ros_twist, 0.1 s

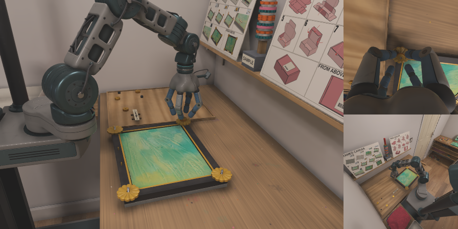R 522 54 76, 0 0 -100, -57 -82 0, 38, tips 0 -28 158, 28 0 158, 0 28 157, -39 0 161. Base. Camera 255 -844 520, 21 87 -44, 97 -24 1

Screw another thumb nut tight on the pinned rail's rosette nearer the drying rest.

twist: {linear: {x: -0.004, y: -0.005, z: 0.045}, angular: {x: 0.00, y: 0.00, z: 0.00}}
gripper: {position: 0.036}
thumb: {thumb_x: 0.000, thumb_y: 0.000, thumb_z: 0.000}
index: {index_x: 0.000, index_y: 0.000, index_z: 0.000}
middle: {middle_x: 0.000, middle_y: 0.000, middle_z: 0.000}
ring: {ring_x: 0.020, ring_y: 0.000, ring_z: -0.006}
cmd_vel: {linear: {x: 0.000, y: 0.000}, angular: {z: 0.00}}
